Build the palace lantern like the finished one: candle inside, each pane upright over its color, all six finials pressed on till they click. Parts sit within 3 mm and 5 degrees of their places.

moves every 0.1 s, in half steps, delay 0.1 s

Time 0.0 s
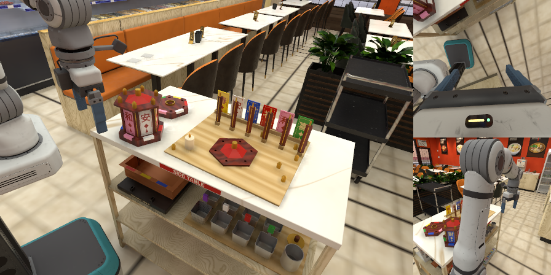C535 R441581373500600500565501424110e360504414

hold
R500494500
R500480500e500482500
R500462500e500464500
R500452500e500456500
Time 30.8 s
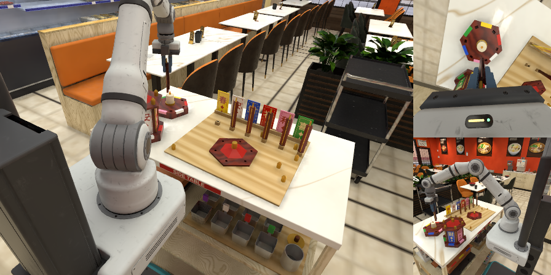C535 R461607520501600500600499493014e460518432

R452546549502532501500
R469554542502524501500
R484550528502514501500
R493536515
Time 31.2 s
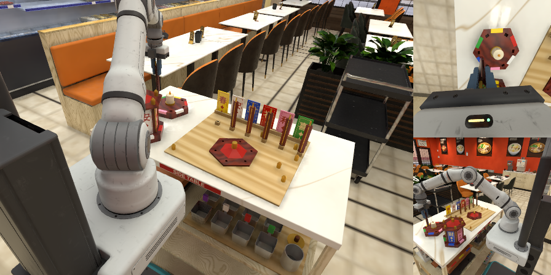C535 R449618531500600500595500467014e455531443

R497518503500502500500
hold
hold
hold
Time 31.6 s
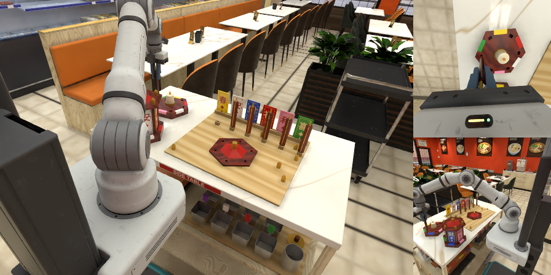C535 R448622532500600500594500466014e454533445

hold
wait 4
R500514500
R500526500
R500530500
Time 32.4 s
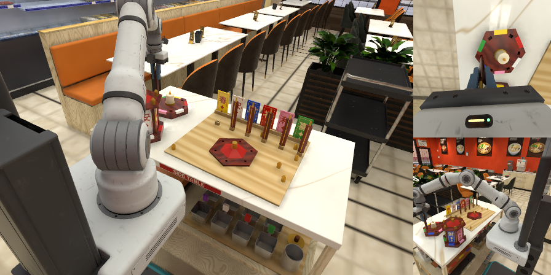C535 R449624532500600500594500466014e454534445

R498524499
R500524497
R501526498
R500518500
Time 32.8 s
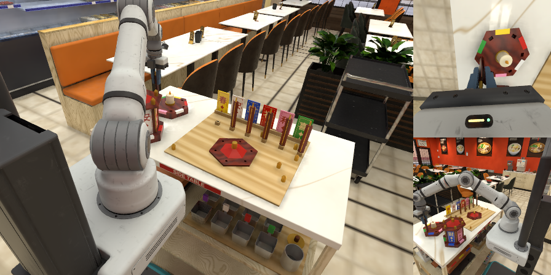C535 R448629532500600500594500466014e454535446

hold
hold
R500500500500500500515
hold
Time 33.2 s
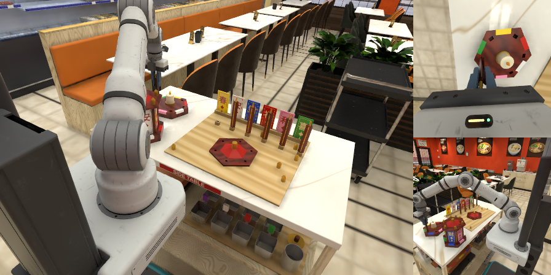C535 R448631532500600500594500466014e454536447

hold
hold
hold
hold
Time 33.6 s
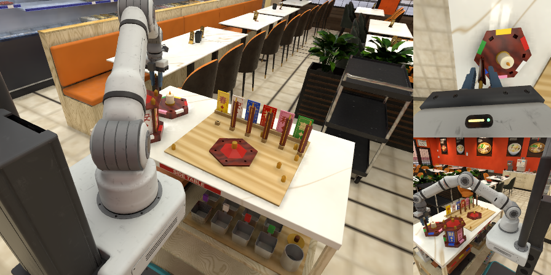C535 R449631532500600500594500466029e454536447

hold
R500482500
R500464500
R500454497
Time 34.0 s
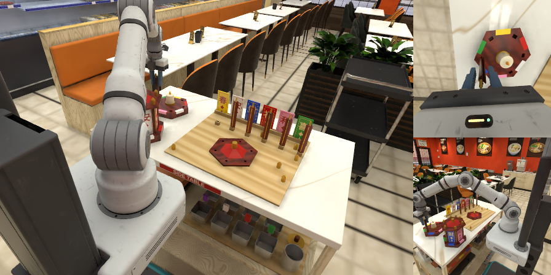C535 R449627533500600500594500466029e454535446

R500452497
R501442498
R505430497500498500500
R522418487500490500500
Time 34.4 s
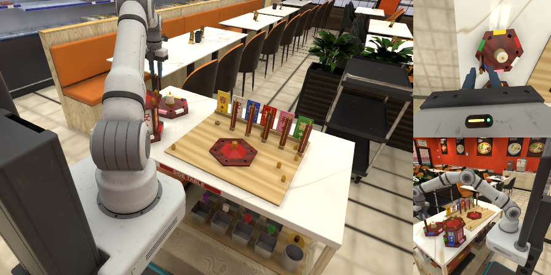C535 R449615532500600500594500466029e455530443

R538414477500482500500
R563438464500474500500
R581470456500466500506
R594498449500460500500
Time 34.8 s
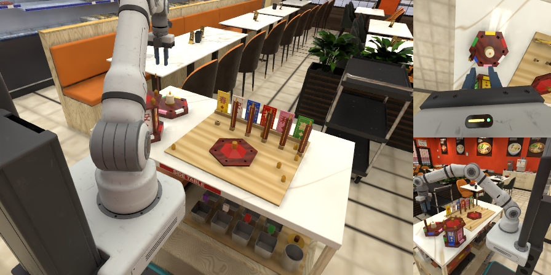C535 R459602527500600500598500481029e459523437

R600510446498456499500
R604514444498456499500
R604516444498456499500
R601516445500456500500
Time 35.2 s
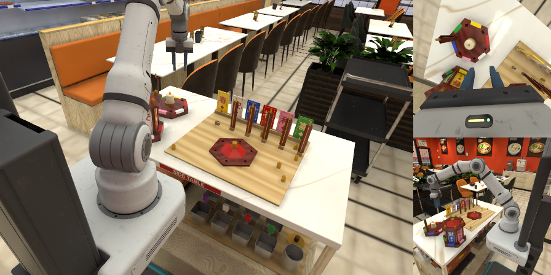C535 R483605514500600500598500517035e470514427

R601516445500456500500
R602516443498456499500
R604514444498454499500
R601516445498454499500
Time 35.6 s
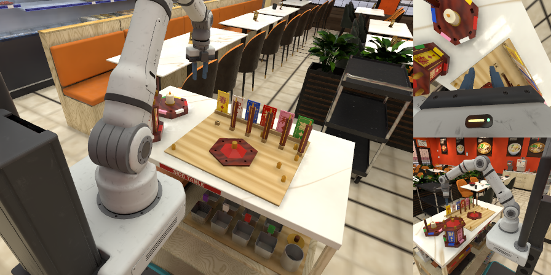C535 R503608503499600500589500545035e477511422

R601516445500456497500
R600514446501456498500
R597514446500458500500
R585516454498464499500
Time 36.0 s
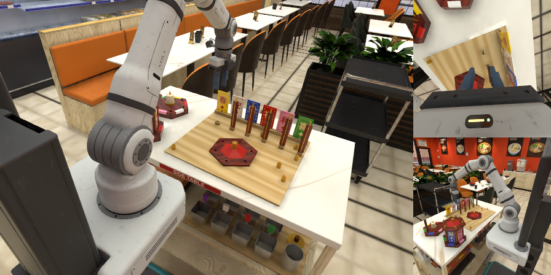C535 R527611490499600501567500574035e489510416

R570516462498470499500
R548516475498478499500
R530514484500486500500
R514510493
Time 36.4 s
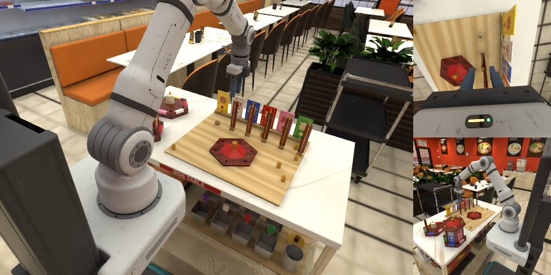C535 R538615484499600500553500585035e494512415

hold
hold
R498498499
hold
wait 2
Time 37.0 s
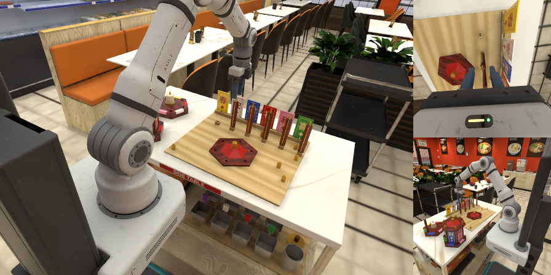C535 R539615484499600500553500585035e495512415

hold
R502520501
R503544503
R502562504
R500564503
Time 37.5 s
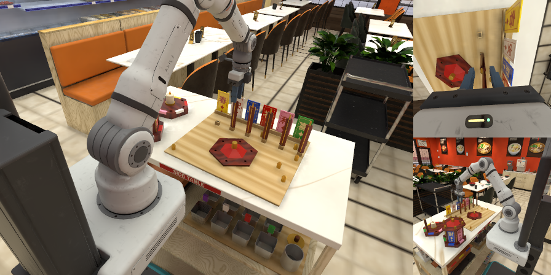C535 R539623484499600500553501585035e497515418

R500554500501498498500
R500538500
R500520500
hold
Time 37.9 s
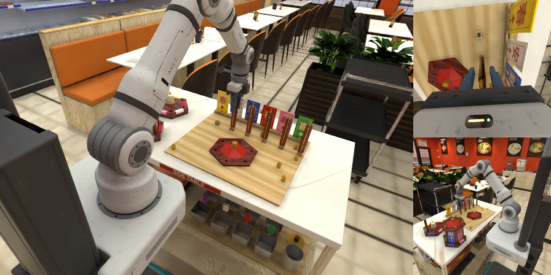C535 R539632484500600500552500585035e498518421

hold
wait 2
R500500500500500500472
hold
hold
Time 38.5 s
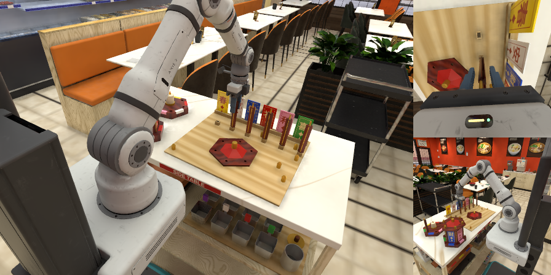C535 R539632484500600500552500585031e499518421

hold
hold
hold
hold
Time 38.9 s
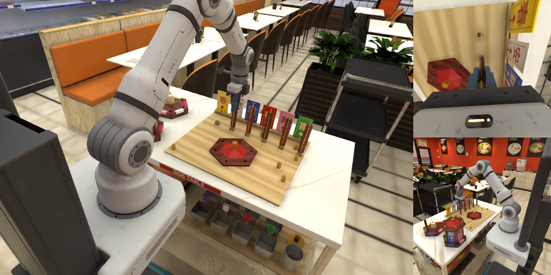C535 R539632484500600500552500585014e499518421

hold
R500480500
R500462500500502500500
R496458502500504500500
R490466505500508500500
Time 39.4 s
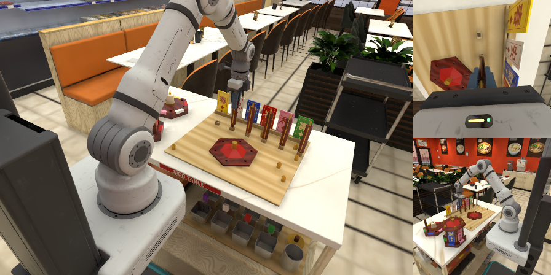C535 R539626485500600500553500584014e497516419

R474470520500522500500
R456472536500540500500
R433472550500558500500
R418472561500572500500
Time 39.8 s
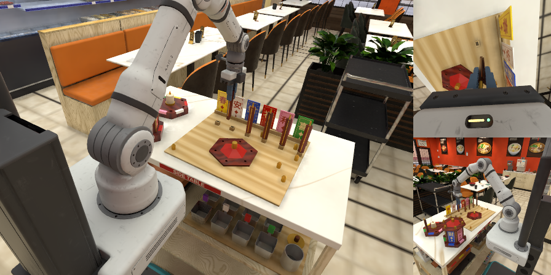C535 R530620492500600500575500566014e492514421

R411476566500578500500
R408480569502580501500
R410484570502582501500
R410488570502584501500
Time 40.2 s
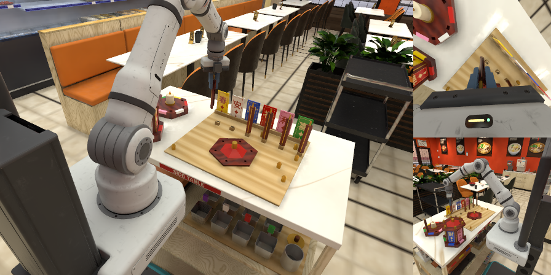C535 R513616504500600500598500521014e485516425

R408492569502584501500
R408494569502582501500
R408496569502582501500
R408502569502582501500
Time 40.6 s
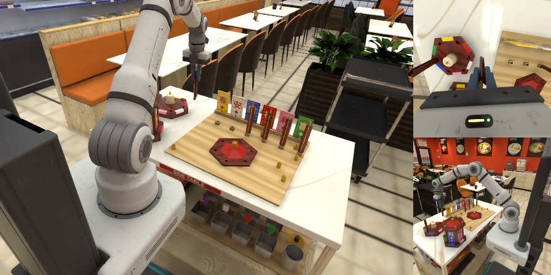C535 R491614521500600500589500454014e474523436

R408508569502582501500
R411510569502582501500
R419512562502574501500
R429516555502566501500
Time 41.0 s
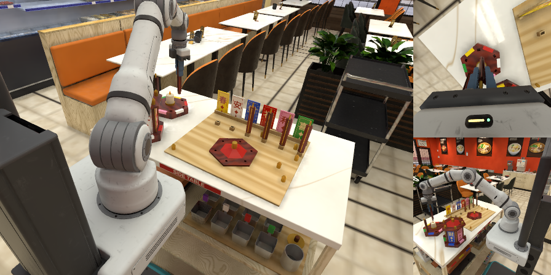C535 R472616536500600500548500412014e466534446

R442516542500552500500
R457516531500538500500
R476518519502524501500
R489520509502512501500
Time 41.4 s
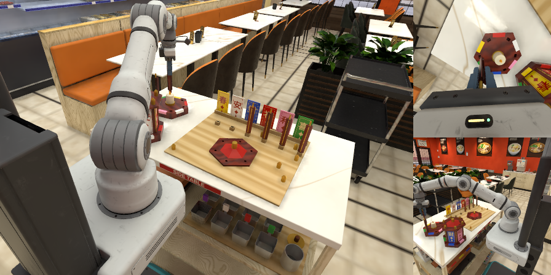C535 R462620543500600500521500402014e462543451

R497512503
hold
hold
hold
hold
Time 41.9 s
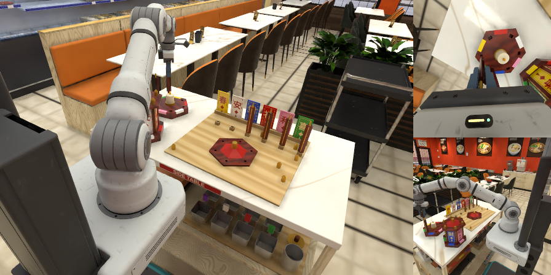C535 R462622543500600500518500402014e461545452

hold
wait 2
R500514500
R500526500
R500528500
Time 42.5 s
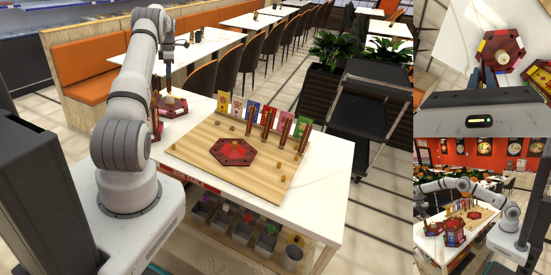C535 R462625543500600500518500402014e461546452

R500524500
R500524500
R500524500
R500516500
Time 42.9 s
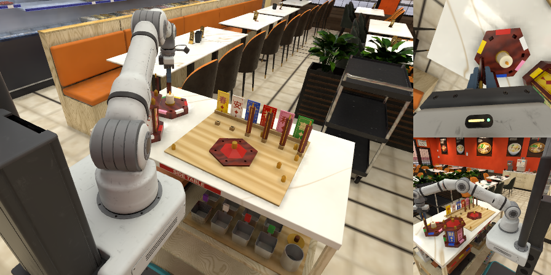C535 R462630543500600500518500402014e461547453

hold
hold
R500502500500500500515
hold
hold
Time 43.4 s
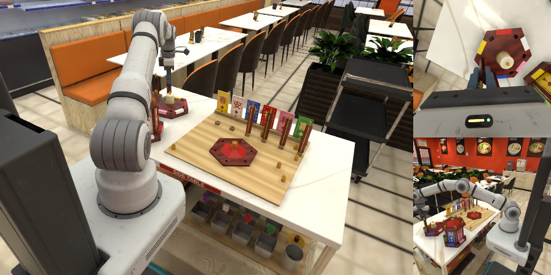C535 R462631543500600500518500402014e461548453

hold
hold
hold
hold
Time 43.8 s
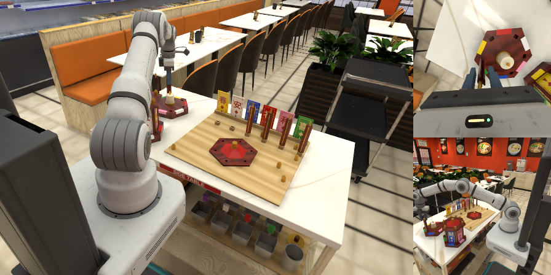C535 R462631543500600500518500402029e461548453

hold
hold
R500480500
R500462500
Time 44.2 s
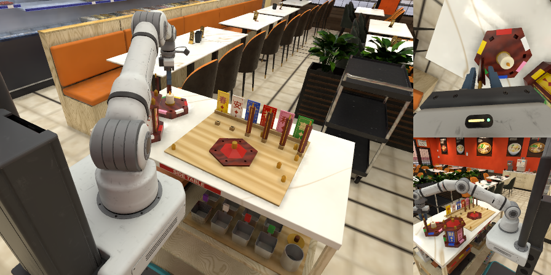C535 R462631543500600500518500402029e461548453

R500450497
R500448497
R507438495500502500500
R519428490500504500500
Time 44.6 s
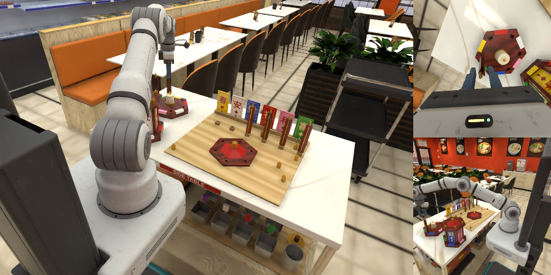C535 R462622543500600500518500402029e461545452

R548426475500510500500
R574436461500516500500
R596456451500518500500
R604476444498520499506
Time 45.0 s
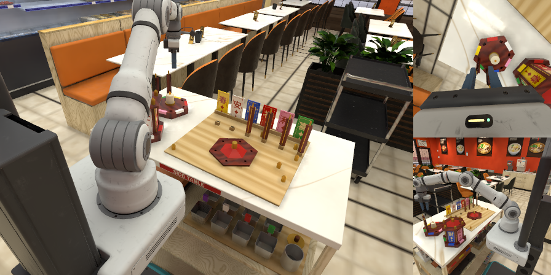C535 R471607539500600501511501401029e466535446

R605488440498522499500
R603492439500522500500
R603496433500522500500
R601500429500522500500
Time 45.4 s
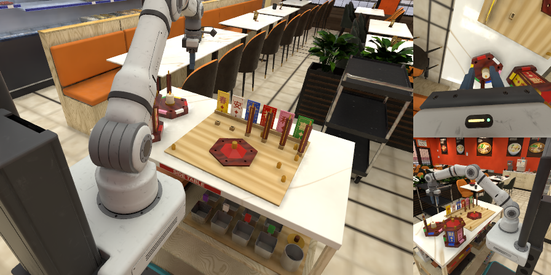C535 R497603524500600501493501400035e478522434

R598504429500522500500
R597506428498522499500
R597508425498522499500
R594510422500522500500
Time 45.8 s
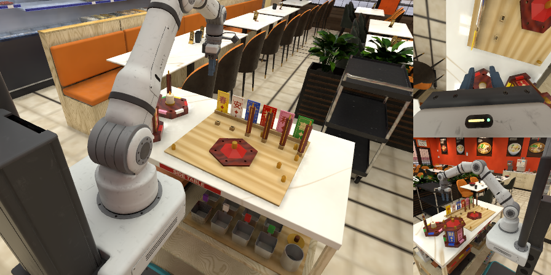C535 R518604509500600500477500403035e487516425

R591514420500522500500
R589516419498522499500
R586520419498520499500
R582524418500520500500
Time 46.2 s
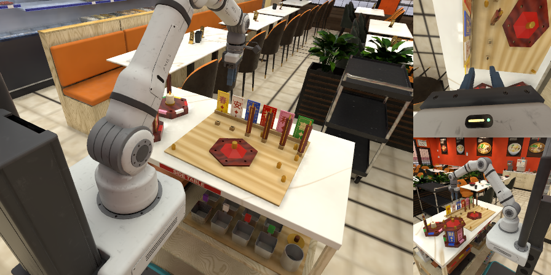C535 R536607494500600500463500407035e493513419

R572526423500518500500
R561526433498516499500
R542522452498512499500
R528518471500508500500
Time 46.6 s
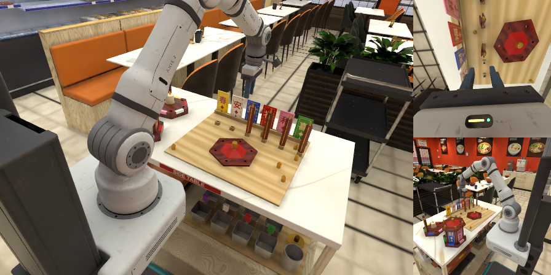C535 R553613476500600500449500414035e501512411

R512510486
R504504495
hold
hold
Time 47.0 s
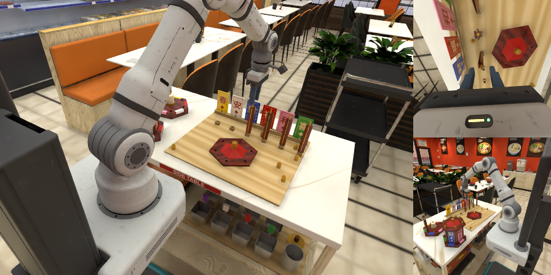C535 R555615474500600500447500415035e502512411

hold
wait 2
R502522501
R504544501
R506562502
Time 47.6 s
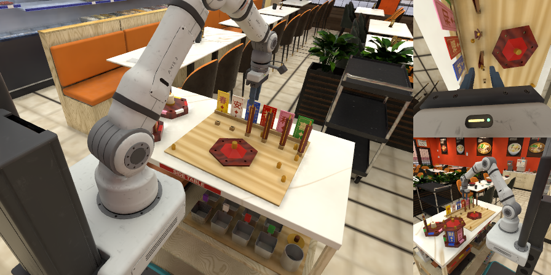C535 R555618474500600500447500415035e503514412

R503564503
R500554500
R500538500
R500520500
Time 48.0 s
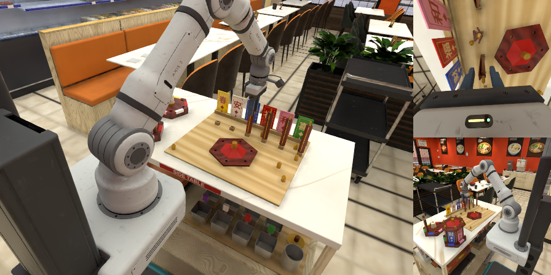C535 R556631474500600500447500415035e506519416

R500506500
hold
hold
R500500500500500500472
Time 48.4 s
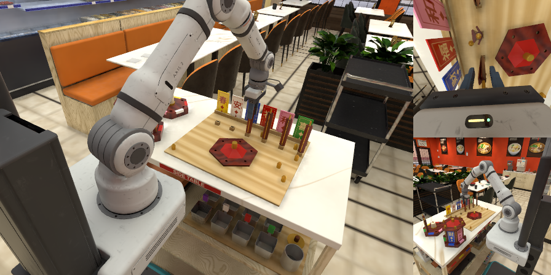C535 R556632474500600500447500415035e507519416

hold
hold
hold
hold
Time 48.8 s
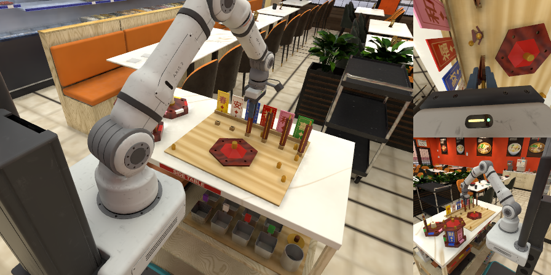C535 R556632474500600500447500415014e507519416

hold
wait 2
R500480500
R500462500
R494458500
